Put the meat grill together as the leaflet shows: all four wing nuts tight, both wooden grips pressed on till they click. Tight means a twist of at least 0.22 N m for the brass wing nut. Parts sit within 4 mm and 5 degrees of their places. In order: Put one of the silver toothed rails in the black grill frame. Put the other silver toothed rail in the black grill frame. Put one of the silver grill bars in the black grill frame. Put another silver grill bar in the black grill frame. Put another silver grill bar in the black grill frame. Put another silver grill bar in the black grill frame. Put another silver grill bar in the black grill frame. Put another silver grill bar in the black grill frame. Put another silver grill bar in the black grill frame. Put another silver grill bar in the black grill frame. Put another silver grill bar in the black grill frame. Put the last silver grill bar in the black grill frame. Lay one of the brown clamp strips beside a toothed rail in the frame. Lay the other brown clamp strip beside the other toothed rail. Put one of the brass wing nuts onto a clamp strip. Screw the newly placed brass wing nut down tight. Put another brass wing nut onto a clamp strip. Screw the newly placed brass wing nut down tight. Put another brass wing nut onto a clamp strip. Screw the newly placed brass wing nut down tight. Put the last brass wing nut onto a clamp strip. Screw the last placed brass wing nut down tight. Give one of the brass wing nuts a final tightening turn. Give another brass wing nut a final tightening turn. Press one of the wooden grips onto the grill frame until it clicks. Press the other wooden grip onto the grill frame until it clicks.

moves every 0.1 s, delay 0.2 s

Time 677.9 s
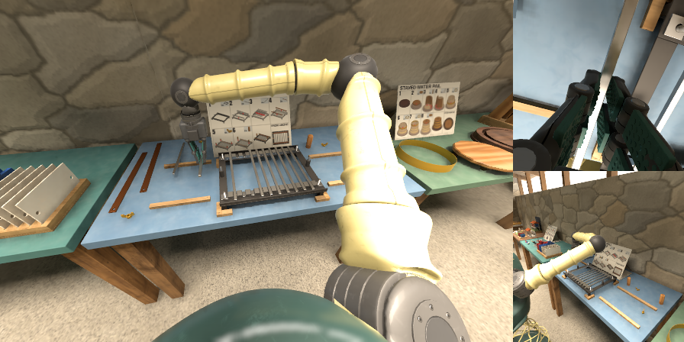C541 R448598381499600497598502518010e569529379 E469541

R552500484501500500500
R553501489
R549509493e548518486
R541518495501499499500e541522489
R525524497e523518495
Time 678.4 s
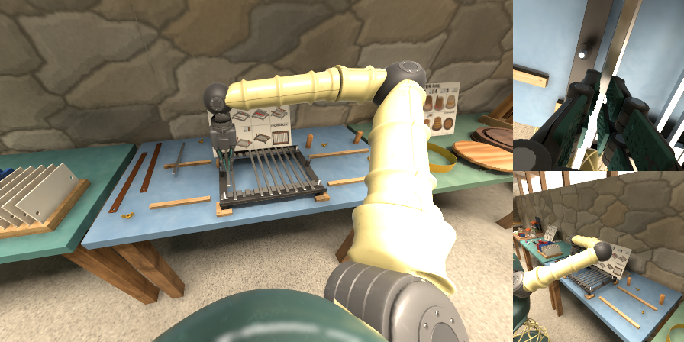C541 R476600373498600499598502518010e597535372 E469541

R510524498e508512500
R502515499
hold
hold
hold
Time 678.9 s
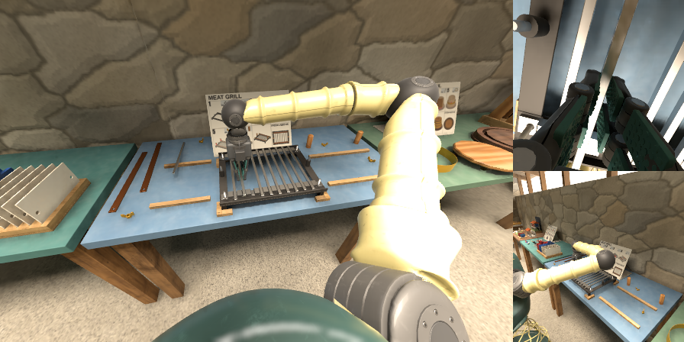C541 R483609373499600500598501519010e603540370 E469541

hold
hold
R499499500
hold
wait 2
R500501499
